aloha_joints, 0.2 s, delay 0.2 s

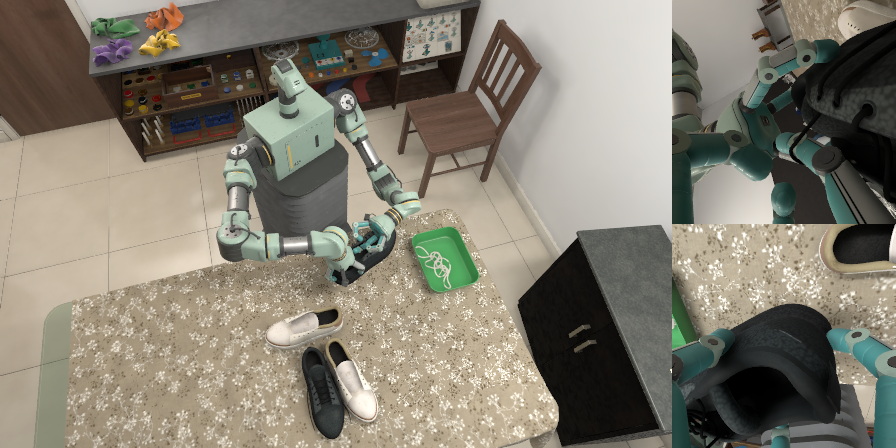R joints 106 39 -103 98 -98 90 -2, 511 -158 246, -1 21 -98, -85 -52 -10, 91, tips 0 -56 146, 46 23 146, -47 23 147. L joints 44 2 -20 97 110 -90 -9, 515 -108 321, 3 -99 -15, -3 15 -99, 9, tips 0 0 147, 16 -9 109, -16 -10 109. Torso joints 349. Base. Camera 994 -568 1564, -41 32 -85, 64 77 -1
[0.767, 0.041, -0.348, 1.694, 1.912, -1.569, -0.161, 0.06, 0.000, 0.000, 0.147, 0.016, -0.009, 0.109, -0.016, -0.010, 0.109, 1.851, 0.679, -1.800, 1.713, -1.710, 1.575, -0.039, 0.64, 0.000, -0.056, 0.146, 0.046, 0.023, 0.146, -0.047, 0.023, 0.147, 0.349, 0.000, 0.000, 0.000]

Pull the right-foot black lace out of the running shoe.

[0.765, 0.014, -0.297, 1.638, 1.965, -1.512, -0.164, 0.07, 0.000, 0.000, 0.147, 0.016, -0.009, 0.109, -0.016, -0.010, 0.109, 1.849, 0.683, -1.796, 1.714, -1.706, 1.572, -0.041, 0.53, -0.001, -0.029, 0.142, 0.026, 0.009, 0.143, -0.017, -0.003, 0.137, 0.349, 0.000, 0.000, 0.000]
